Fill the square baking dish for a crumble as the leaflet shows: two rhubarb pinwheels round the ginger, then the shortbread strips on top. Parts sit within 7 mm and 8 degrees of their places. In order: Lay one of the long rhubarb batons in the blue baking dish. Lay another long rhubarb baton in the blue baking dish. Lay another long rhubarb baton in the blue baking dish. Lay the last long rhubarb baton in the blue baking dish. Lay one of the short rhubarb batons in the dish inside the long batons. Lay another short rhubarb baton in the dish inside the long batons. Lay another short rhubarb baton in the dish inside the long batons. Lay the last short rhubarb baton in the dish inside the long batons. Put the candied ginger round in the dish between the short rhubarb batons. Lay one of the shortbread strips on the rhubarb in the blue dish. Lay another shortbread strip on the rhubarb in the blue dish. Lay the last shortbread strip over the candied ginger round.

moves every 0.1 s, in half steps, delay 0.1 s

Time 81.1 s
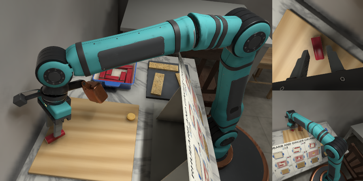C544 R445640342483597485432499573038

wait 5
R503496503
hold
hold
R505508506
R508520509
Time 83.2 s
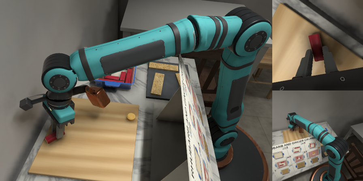C544 R447645344483597484433500574023

R503462503500498500504
R503438503500494500500
R505420509499488498500
R512410524499476498500
R521408542497464497500
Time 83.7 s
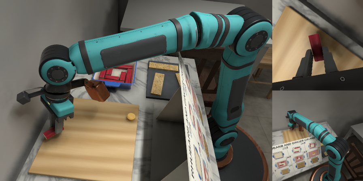C544 R447637344484597484430500572022

R530424560498456497500
R537444574497454495500
R541466578497452495500
R541480580497452495500
R540490579498452494500
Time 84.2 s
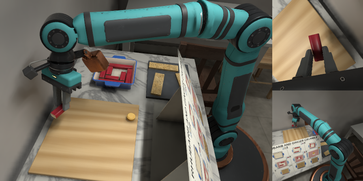C544 R453623356492597478412503548022

R539494576498452494500
R538496573499454496500
R539498573499454496500
R537498571500452496500
R536498569502452494500
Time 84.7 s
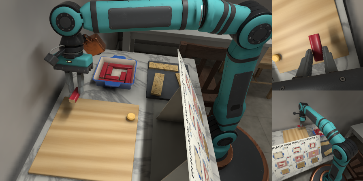C544 R460622371503597476401507515022

R535498568502452494500
R535496566503452494500
R535496565501452494500
R535496565501452494500
R535498565502452494500
